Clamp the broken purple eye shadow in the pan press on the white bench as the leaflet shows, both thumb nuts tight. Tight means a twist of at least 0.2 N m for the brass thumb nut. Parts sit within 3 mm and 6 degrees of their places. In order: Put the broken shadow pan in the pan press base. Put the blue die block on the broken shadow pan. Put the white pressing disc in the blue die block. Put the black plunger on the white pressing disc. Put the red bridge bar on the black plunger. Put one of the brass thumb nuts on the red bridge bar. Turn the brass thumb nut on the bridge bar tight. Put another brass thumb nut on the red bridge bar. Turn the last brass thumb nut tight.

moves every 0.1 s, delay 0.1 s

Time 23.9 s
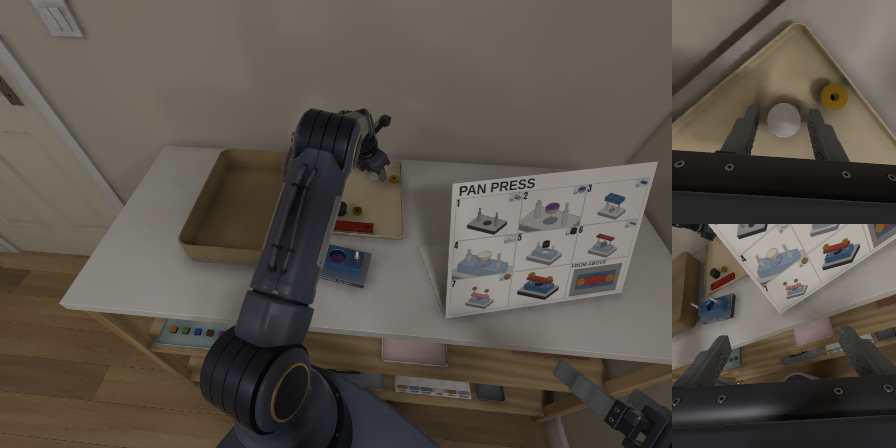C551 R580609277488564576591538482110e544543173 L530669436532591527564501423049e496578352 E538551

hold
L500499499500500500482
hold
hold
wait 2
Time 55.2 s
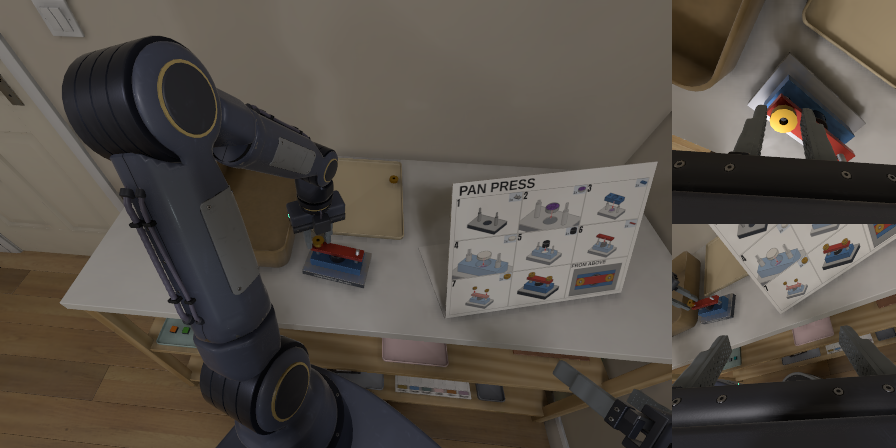C551 R581609277488564576591538482110e545543174 L490652360500600500590500544034e460538314 E538551

L500499500500442501500
L500500499500442501500
L500500499500442500500
L499499499500444500500
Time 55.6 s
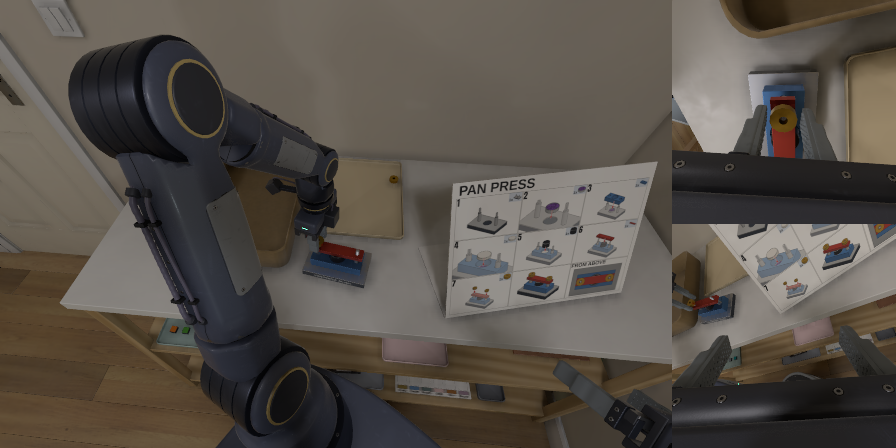C551 R581609277488564576591538482110e545543174 L490652360500600500529501596034e462537313 E538551

L499499500500442500500
L500500500500442501500
L500500499500441500500
L500499499500444500500
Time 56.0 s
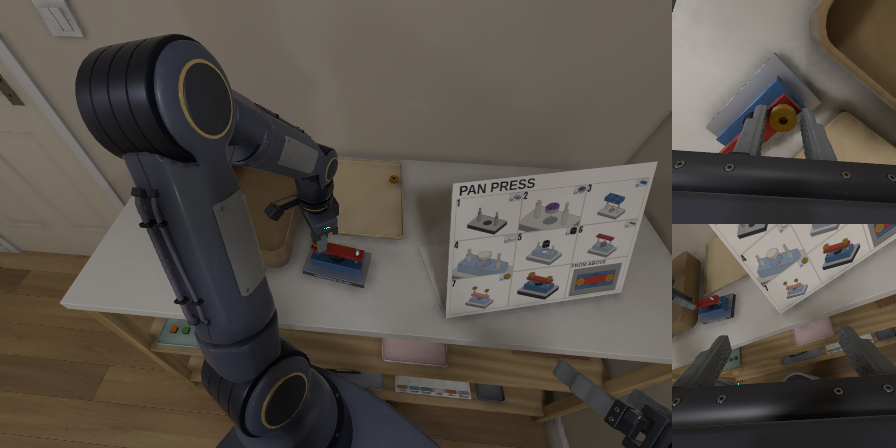C551 R581609277488564576591538482110e545543174 L490652360500600499448500586034e464537313 E538551

L500499499500444500500
L500500500500442501500
L500500500500442501500
L500500500501442500500
